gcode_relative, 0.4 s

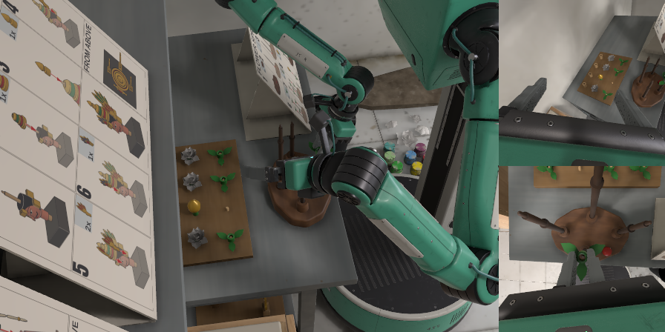R 336 44 193, 37 2 -93, 5 -100 0, 17. L 532 309 522, 48 -69 -55, -87 -25 -43, 110. Camera 728 1007 1467, -13 -60 -79, -96 27 -5

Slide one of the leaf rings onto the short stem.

T1 G91 G1 X-0.8 Y-0.3 Z-17.6 A0.0 B0.0 C0.0 S0.2
